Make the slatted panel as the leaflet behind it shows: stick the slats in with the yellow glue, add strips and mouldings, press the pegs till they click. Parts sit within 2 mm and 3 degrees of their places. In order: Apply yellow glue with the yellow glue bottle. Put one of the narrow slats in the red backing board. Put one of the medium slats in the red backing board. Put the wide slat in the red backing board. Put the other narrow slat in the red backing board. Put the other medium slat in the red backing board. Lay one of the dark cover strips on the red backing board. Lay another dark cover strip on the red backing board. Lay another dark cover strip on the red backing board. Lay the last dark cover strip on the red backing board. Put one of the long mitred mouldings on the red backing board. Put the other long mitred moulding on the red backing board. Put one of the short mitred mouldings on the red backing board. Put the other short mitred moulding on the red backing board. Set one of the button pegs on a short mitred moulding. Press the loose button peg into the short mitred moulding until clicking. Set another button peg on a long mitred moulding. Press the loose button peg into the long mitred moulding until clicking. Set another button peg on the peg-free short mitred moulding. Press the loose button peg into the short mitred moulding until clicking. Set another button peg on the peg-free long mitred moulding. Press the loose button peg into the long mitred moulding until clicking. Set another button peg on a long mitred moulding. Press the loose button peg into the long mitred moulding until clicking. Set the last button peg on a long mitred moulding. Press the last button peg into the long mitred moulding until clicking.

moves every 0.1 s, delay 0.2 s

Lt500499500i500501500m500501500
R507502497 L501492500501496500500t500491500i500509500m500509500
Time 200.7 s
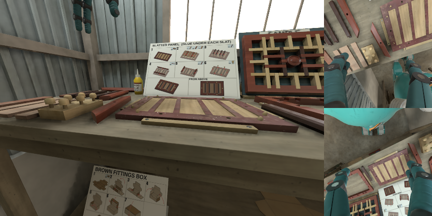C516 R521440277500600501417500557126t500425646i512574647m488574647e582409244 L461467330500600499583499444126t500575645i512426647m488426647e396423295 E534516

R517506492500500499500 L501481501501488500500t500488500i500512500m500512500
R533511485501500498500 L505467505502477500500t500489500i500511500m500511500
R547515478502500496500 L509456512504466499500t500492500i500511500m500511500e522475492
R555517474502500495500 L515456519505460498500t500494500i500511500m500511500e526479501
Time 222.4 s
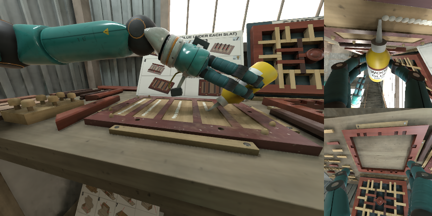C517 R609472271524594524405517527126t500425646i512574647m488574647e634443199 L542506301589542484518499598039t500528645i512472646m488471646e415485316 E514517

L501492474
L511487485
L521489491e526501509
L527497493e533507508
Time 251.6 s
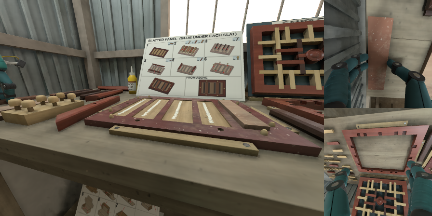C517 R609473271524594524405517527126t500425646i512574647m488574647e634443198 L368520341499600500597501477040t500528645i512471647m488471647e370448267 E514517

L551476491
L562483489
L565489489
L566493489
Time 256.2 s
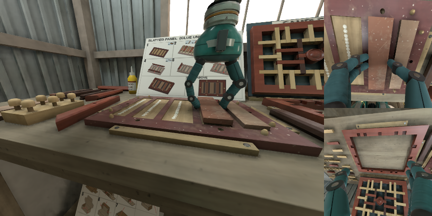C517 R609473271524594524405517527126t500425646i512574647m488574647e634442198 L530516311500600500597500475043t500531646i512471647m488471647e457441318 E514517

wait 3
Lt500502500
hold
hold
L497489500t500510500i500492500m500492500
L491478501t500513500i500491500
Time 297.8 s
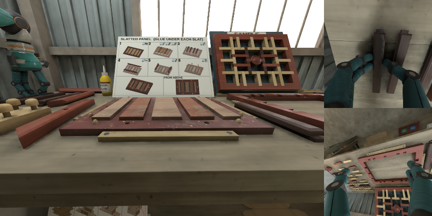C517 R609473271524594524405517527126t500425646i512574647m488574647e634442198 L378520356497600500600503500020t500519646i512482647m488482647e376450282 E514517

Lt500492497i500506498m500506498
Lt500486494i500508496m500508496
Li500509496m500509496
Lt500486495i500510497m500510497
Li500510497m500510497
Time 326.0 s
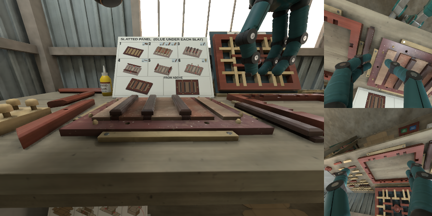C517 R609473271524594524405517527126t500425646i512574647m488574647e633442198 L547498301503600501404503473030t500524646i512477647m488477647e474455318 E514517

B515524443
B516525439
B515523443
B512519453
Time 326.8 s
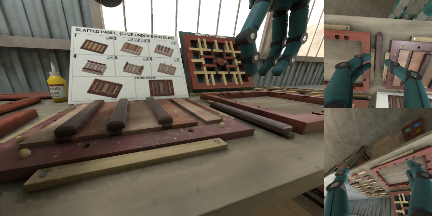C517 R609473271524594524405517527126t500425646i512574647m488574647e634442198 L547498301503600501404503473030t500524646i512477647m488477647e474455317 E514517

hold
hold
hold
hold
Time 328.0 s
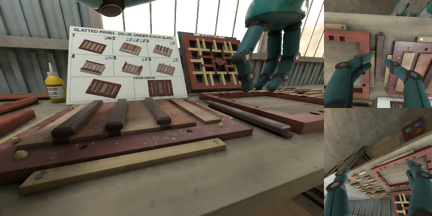C517 R609473271524594524405517527126t500425646i512574647m488574647e634442198 L547505301503600501404503473030t500524646i512477647m488477647e473459318 E514517

hold
hold
L499510499
L498520498
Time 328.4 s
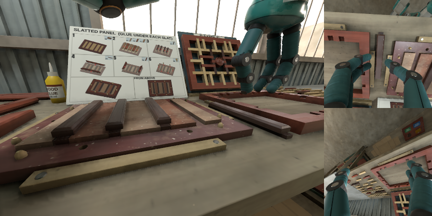C517 R609473271524594524405517527126t500425646i512574647m488574647e634442198 L547505301503600501404503473030t500524646i512477647m488477647e473459318 E514517

L498525498
L498524499500501500500
L499519499
L500512500
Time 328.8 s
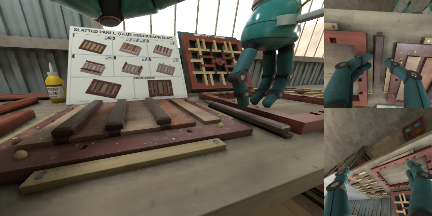C517 R609473271524594524405517527126t500425646i512574647m488574647e634442198 L546515300503600500404503474030t500524646i512477647m488477647e472465318 E514517

L500506500
L500503500
Lm500499500
Li500499500
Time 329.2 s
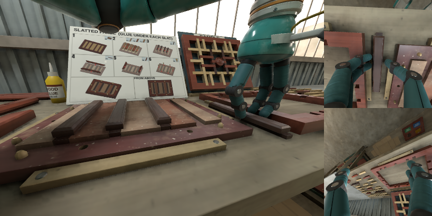C517 R609473271524594524405517527126t500425646i512574647m488574647e634442198 L546518300503600501403503474029t500524646i512478647m488478647e472467319 E514517

hold
Lm500498500
Li500498500
Lm500497500
Lt500495500i500503501m500503501
Li500504501
Lt500495500i500504500m500504500
Lt500495500i500506500m500506500
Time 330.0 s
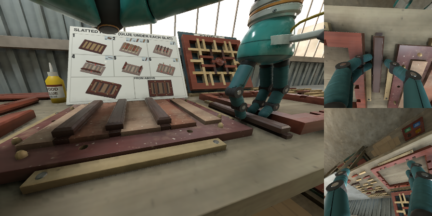C517 R609473271524594524405517527126t500425646i512574647m488574647e634442198 L546518300503600501403503474023t500520646i512481647m488481647e471467319 E514517

Lt500497500i500506500
Lt500498499i500501499m500501499
L500501500t500495498i500503498m500503498
hold
Lt500494498i500504499
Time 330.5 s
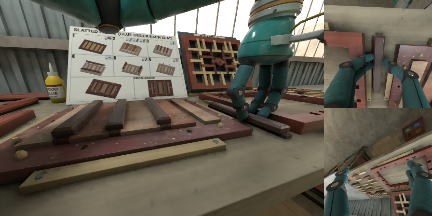C517 R609473271524594524405517527126t500425646i512574647m488574647e634442198 L546518300503600500403503474019t500518646i512483647m488483647e472467319 E514517

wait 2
L501500492
L501500484
L501500482
L501500486
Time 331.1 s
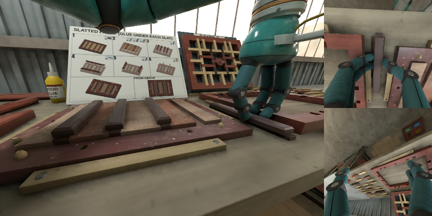C517 R609473271524594524405517527126t500425646i512574647m488574647e634442198 L546518297503600500403503474018t500518646i512483647m488483646e473467318 E514517

L501501491
L501501495
hold
hold
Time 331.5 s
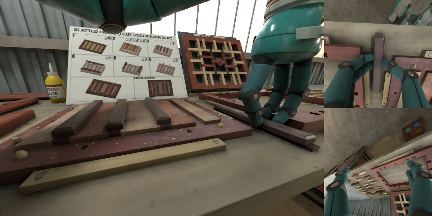C517 R609473271524594524405517527126t500425646i512574647m488574647e634442198 L546518293503600501403503474018t500517645i512483647m488483646e474467318 E514517

hold
Lt500498499i500502499m500502499
Lt500499500i500501500m500500501
Lt500502500i500498500m500498500
Lt500503500i500497500m500497500
Lt500504500i500496500m500496500
Li500496500m500496500
Lt500503500m500498500
hold
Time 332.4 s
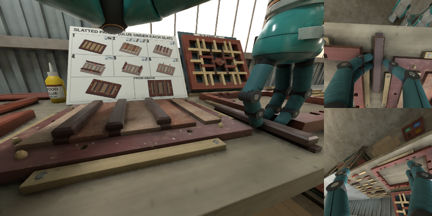C517 R609473271524594524405517527126t500425646i512574647m488574647e634442198 L546519292503600500403503474025t500521646i512479647m488479647e474467318 E514517

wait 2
L500501500t500501500i500499500m500499500
L499502500
L499502500501500500500
L500502501m500499500
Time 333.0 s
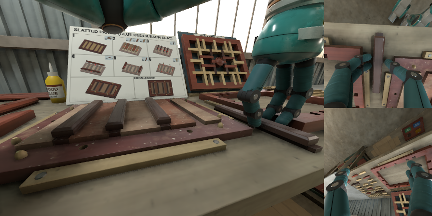C517 R609473271524594524405517527126t500425646i512574647m488574647e634442198 L546519292503600500403503474030t500524646i512477647m488478647e474467318 E514517

hold
L500501500i500499500
hold
hold
Lt500495500i500505500m500505500
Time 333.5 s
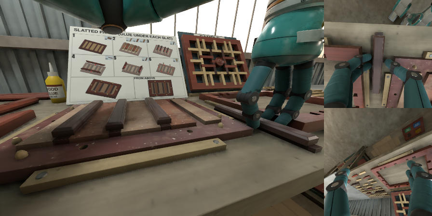C517 R609473271524594524405517527126t500425646i512574647m488574647e634442198 L546519293503600501403503474030t500524646i512477647m488477647e474467318 E514517

hold
L500501500t500495500i500505500m500505500
Lt500495500i500505500m500505500
Lt500499500i500502500m500501500
Lt500495498i500504499m500503499
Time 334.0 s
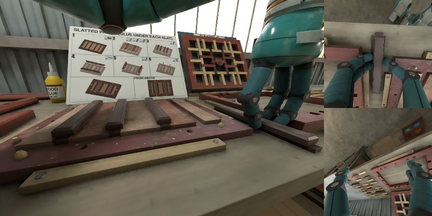C517 R609473271524594524405517527126t500425646i512574647m488574647e634442198 L546519293503600501403503474020t500519646i512482647m488482647e474467318 E514517

Lt500490496i500507497m500507497
Lt500487494i500510496m500510496
Lt500488495
Lt500487496i500510497m500510497
Lt500488496
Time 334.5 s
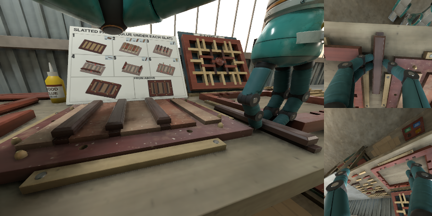C517 R609473271524594524405517527126t500425646i512574647m488574647e634442198 L546520293503600501403503474018t500518645i512483646m488483646e474467318 E514517

hold
hold
L499488501500498500500
L497478502499493500500
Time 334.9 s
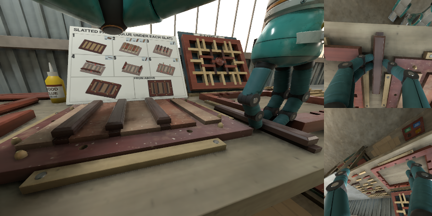C517 R609473271524594524405517527126t500425646i512574647m488574647e634442198 L546520293503600501403503474018t500518645i512483647m488483646e474467318 E514517

L491476507499478500500
L484482511499464500500
L482487513499457500500
L482491513499456501500
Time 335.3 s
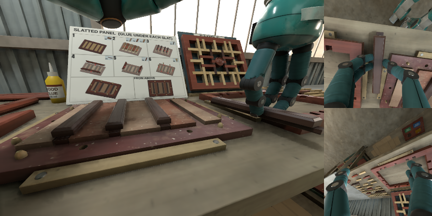C517 R609473271524594524405517527126t500425646i512574647m488574647e634442198 L544512295502600501412503453018t500518645i512483647m488483646e470463319 E514517

L483494513499456501500
L483496511499456500500
L484498511499456500500
L485498511499456500500
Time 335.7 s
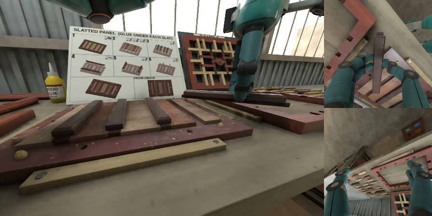C517 R609473271524594524405517527126t500425646i512574647m488574647e634442198 L536508300501600501458501409018t500518645i512483647m488483646e463461321 E514517

L485498511499456501500
L484499511500456501500e483494502
L484499511500456501500e482495502
L485499511500456500500e484494501
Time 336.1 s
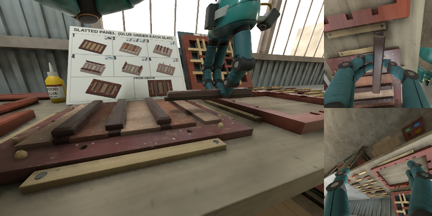C517 R609473271524594524405517527126t500425646i512574647m488574647e634442198 L529507305501600500522500402018t500518645i512483647m488483646e455460322 E514517

L485500511499456501500
L484500512500456501500
L483501512500456501500
L482501512500457500500
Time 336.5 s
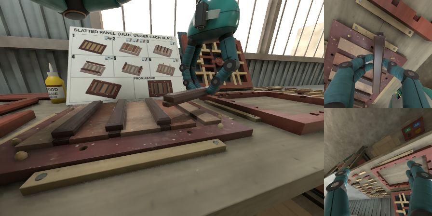C517 R609473271524594524405517527126t500425646i512574647m488574647e634443198 L523507310500600500577500436018t500518645i512483647m488483646e448458323 E514517

L482502512500458500500
L483503512500461501500
L486505510500469501500
L489506508500477501500
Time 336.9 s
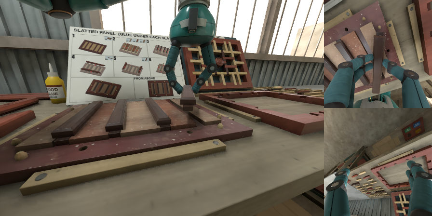C517 R609473271524594524405517527126t500425646i512574647m488574647e634442198 L515508315499600500600501494018t500518645i512483647m488483646e440458322 E514517

L494507505500485500500
L497507502500491500500
L499505501
L500503500
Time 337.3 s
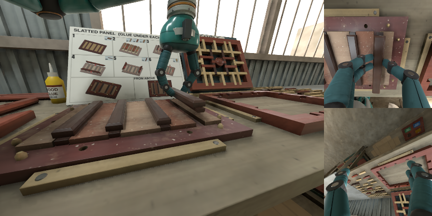C517 R609473271524594524405517527126t500425646i512574647m488574647e634442198 L511511318499600499597501525018t500518645i512483647m488483646e437459322 E514517

hold
L500500500
hold
hold
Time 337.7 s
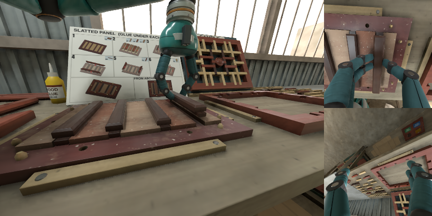C517 R609473271524594524405517527126t500425646i512574647m488574647e634442198 L511512318499600499596502526018t500518645i512483647m488483646e437460322 E514517

L499504500499500501500
L498507500498499501500
L499507500
L500505500499500500500
L500503500
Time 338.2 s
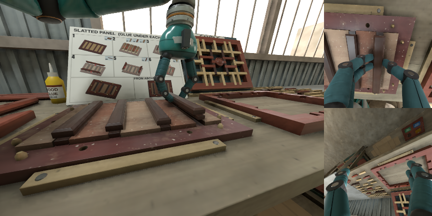C517 R609473271524594524405517527126t500425646i512574647m488574647e634442198 L510514318498600497596503527018t500518645i512483647m488483646e437461322 E514517

L500502500
L500501500
hold
hold
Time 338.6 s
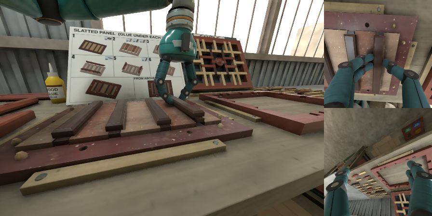C517 R609473271524594524405517527126t500425646i512574647m488574647e634442198 L510515318498600497596503527018t500518645i512483647m488483646e437461323 E514517

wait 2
L500500500t500494498i500505498m500505498
Lt500501500i500501500m500501500
Lt500501500i500498500m500498500
Lt500502500i500497500m500497500
Lt500502500i500497500m500497500
Li500498500
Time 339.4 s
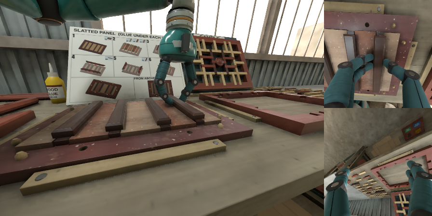C517 R609473271524594524405517527126t500425646i512574647m488574647e634442198 L510515318498600497596503527022t500520646i512481647m488481647e437462323 E514517

hold
Lt500501500i500499500
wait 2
L497488499t500507500i500493500m500493500
L491477497500498500500e492485498
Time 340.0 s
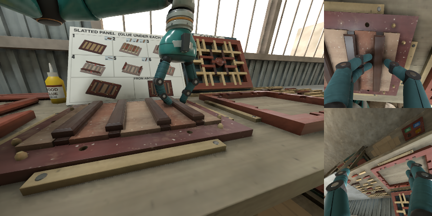C517 R609473271524594524405517527126t500425646i512574647m488574647e634442198 L510515318498600497596503527027t500522646i512479647m488479647e437461323 E514517

Re500501501 L472473493500494500500e473481494
L453476488500490500500e454483489
L442480485500486500500
L438488483500484501500
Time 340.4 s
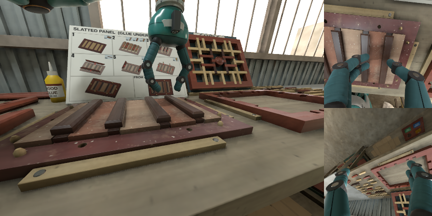C517 R609473271524594525405517527126t500425646i512574647m488574647e633442198 L499505315498600497594503535040t500529646i512472647m488472647e425454320 E514517

L437491483500483501500
L437493484500483501500
L436494486500481501500
L435495488499480501500
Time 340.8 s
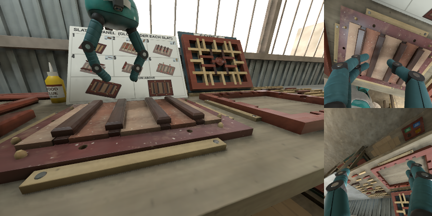C517 R609473271524594524405517527126t500425646i512574647m488574647e634443198 L473500309499600498583502556040t500529646i512472647m488472647e399450307 E514517

L435494493499480500500
L435493498500479500500
L436493506500479501500
L437493513500479501500
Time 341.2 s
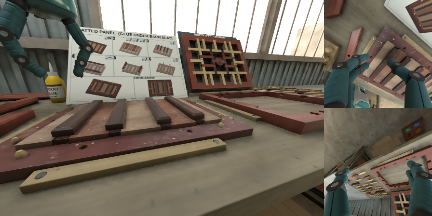C517 R609473271524594524405517527126t500425646i512574647m488574647e634443198 L445497306500600498562502579040t500529646i512472647m488472647e376444278 E514517

L439494520500479501500e488494457
L441494526500479501500e493498473
L444493532500479501500e498500490
L446494537501479501500
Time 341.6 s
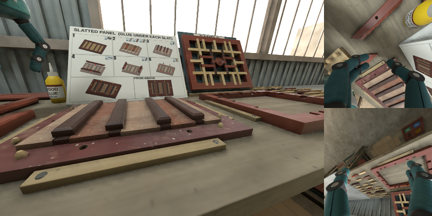C517 R609473271524594524405517527126t500425646i512574647m488574647e634443198 L418495314500600497534502594040t500529646i512472647m488472647e370441259 E514517

L449494540501480501500
L451495543500481501500
L452499544500482501500
L453503544501484501500
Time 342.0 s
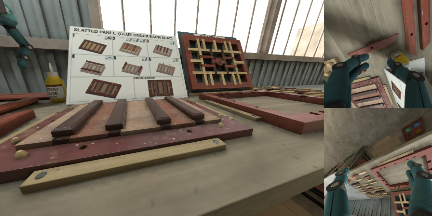C517 R609473271524594524405517527126t500425646i512574647m488574647e634443198 L396492331501600497505503600040t500529646i512472647m488472647e370442262 E514517

L456510541501485501500
L461517537501487501500
L474523526500491501500
L486525516500494501500
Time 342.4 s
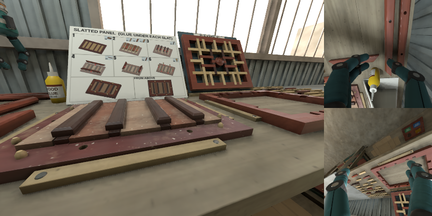C517 R609473271524594524405517527126t500425646i512574647m488574647e634443198 L377496348502600498482503598040t500529646i512472647m488472647e373446274 E514517

L495521508501496501500
L499514503501498501500
L501507501
L501504500
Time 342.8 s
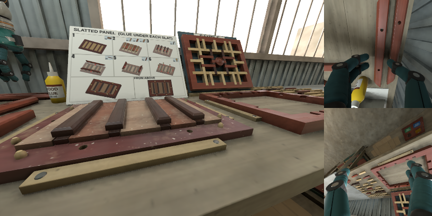C517 R609473271524594524405517527126t500425646i512574647m488574647e634443198 L373504352501600498476502597040t500529646i512472647m488472647e374448278 E514517

hold
hold
hold
L500512501
L499523502
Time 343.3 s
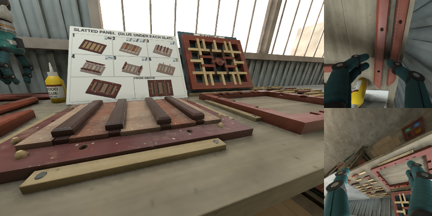C517 R609473271524594524405517527126t500425646i512574647m488574647e634443198 L373505352501600498476502597040t500529646i512472647m488472647e374448278 E514517

L499528501500501500500
L499527501
L500521500
L500513500
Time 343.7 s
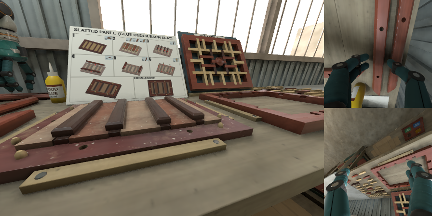C517 R609473271524594524405517527126t500425646i512574647m488574647e634442198 L373515352501600498476502597040t500529646i512472647m488472647e374450279 E514517

L499506500
L500503501
hold
L500501500
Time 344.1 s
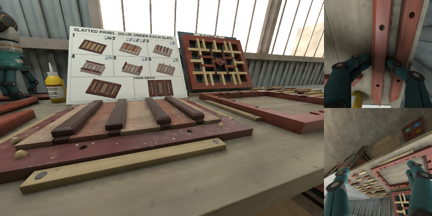C517 R609473271524594524405517527126t500425646i512574647m488574647e634442198 L372520353501600498476502597040t500529646i512472647m488472647e374450279 E514517

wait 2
Lt500496500i500505500m500505500
Lt500495500i500506500
Lt500495500m500505500
Lt500495500i500506500m500505500
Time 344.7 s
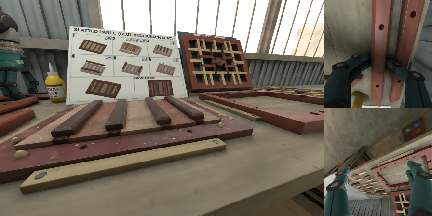C517 R609473271524594524405517527126t500425646i512574647m488574647e634443198 L373520353501600498476502597036t500527646i512474647m488474647e374450279 E514517

Lt500499500i500506500m500505500
Lt500498499i500502499m500501499
Lt500490497i500507498m500506498
Lt500481493i500512495m500512496
Lt500477491i500517494m500516495
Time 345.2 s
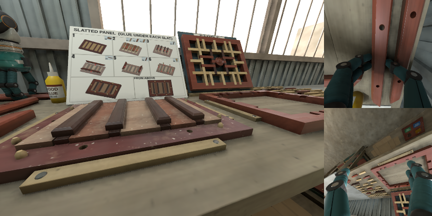C517 R609473271524594524405517527126t500425646i512574647m488574647e634443198 L373520353501600498476502597029t500524646i512478647m488478647e374451279 E514517

Lm500516494
Li500517494m500517494
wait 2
L500486500
L499471499
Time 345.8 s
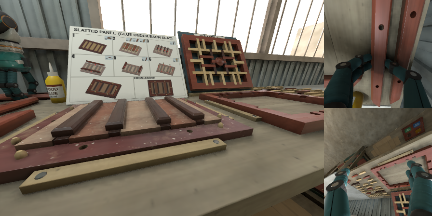C517 R609473271524594524405517527126t500425646i512574647m488574647e634443198 L373520353501600498476502597026t500522645i512479647m488479646e374451279 E514517

L496453499
L492443497
L481444494
L472454488
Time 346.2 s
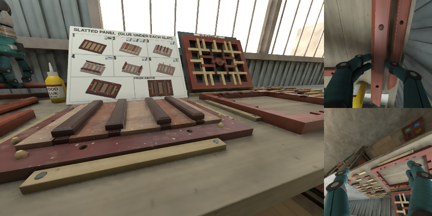C517 R609473271524594524405517527126t500425646i512574647m488574647e634442198 L371502352501600498477502597026t500522645i512479647m488479646e374448278 E514517

L471471473499499500500
L476484458e488487462
L491491445e485486445
L507494439
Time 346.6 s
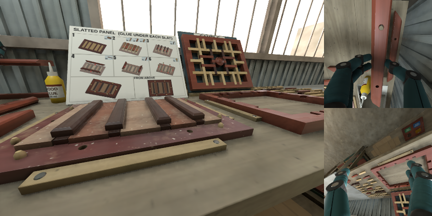C517 R609473271524594524405517527126t500425646i512574647m488574647e634442198 L359488341500600498476502597026t500522645i512479647m488479646e372444270 E514517

L524497442
L539499451
L552503469
L561505485499499499500e500500490
